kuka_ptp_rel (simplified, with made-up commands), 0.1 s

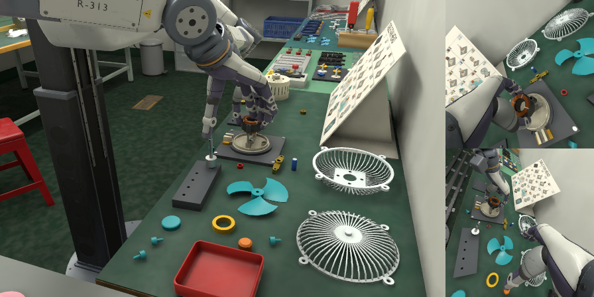R joints 108 75 -118 118 105 -44 -27, 458 -259 193, 0 -1 -100, 49 87 0, 96, tips 15 -12 123, 21 106 124, 4 106 125, -13 107 122, -28 104 102. L joints 46 21 -78 120 13 -100 81, 430 -2 80, 0 0 -100, -100 1 0, 47, tips 15 -15 124, 24 -76 126, 6 -77 126, -10 -43 56, -22 -42 51. Torso joints 731. Base. Camera 628 -820 459, -28 83 -48, 95 32 0

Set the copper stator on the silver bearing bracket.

L: PTP_REL {A1 -0.18, A2 0.12, A3 -0.13, A4 -0.13, A5 -0.20, A6 0.29, A7 0.04}
L: GRIP(32.4)
